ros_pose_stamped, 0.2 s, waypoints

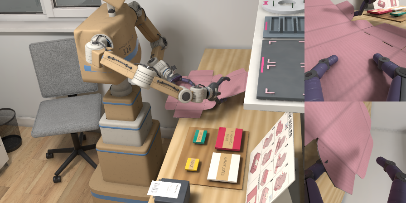R 623 -105 91, 48 81 -34, 13 32 94, 86, tips 0 -52 146, 0 51 147. L 398 2 12, 79 -55 -28, -57 -82 0, 70, tips 0 44 146, 0 -42 147. Base. Camera 845 -1853 1140, -29 80 -53, 96 27 -11
right_pose: {position: {x: 0.6230, y: -0.1050, z: 0.0909}, orientation: {x: 0.198, y: 0.795, z: 0.550, w: 0.163}}
right_gripper: {position: 0.0863}
right_thumb: {thumb_x: 0.0000, thumb_y: -0.0523, thumb_z: 0.1456}
right_index: {index_x: 0.0000, index_y: 0.0506, index_z: 0.1468}
left_pose: {position: {x: 0.3981, y: 0.0025, z: 0.0121}, orientation: {x: 0.762, y: -0.240, z: 0.574, w: 0.182}}
left_gripper: {position: 0.0697}
left_thumb: {thumb_x: 0.0000, thumb_y: 0.0439, thumb_z: 0.1462}
left_index: {index_x: 0.0000, index_y: -0.0425, index_z: 0.1465}
base: {forward: 0.0000, left: 0.0000, turn_left: 0.000}

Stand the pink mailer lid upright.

right_pose: {position: {x: 0.5853, y: -0.0908, z: 0.1135}, orientation: {x: 0.033, y: 0.820, z: 0.541, w: 0.183}}
right_gripper: {position: 0.0846}
right_thumb: {thumb_x: 0.0000, thumb_y: -0.0510, thumb_z: 0.1463}
right_index: {index_x: 0.0000, index_y: 0.0506, index_z: 0.1461}
left_pose: {position: {x: 0.3967, y: 0.0032, z: 0.0072}, orientation: {x: 0.766, y: -0.239, z: 0.568, w: 0.183}}
left_gripper: {position: 0.0699}
left_thumb: {thumb_x: 0.0000, thumb_y: 0.0435, thumb_z: 0.1462}
left_index: {index_x: 0.0000, index_y: -0.0429, index_z: 0.1467}
base: {forward: -0.0001, left: 0.0000, turn_left: 0.000}
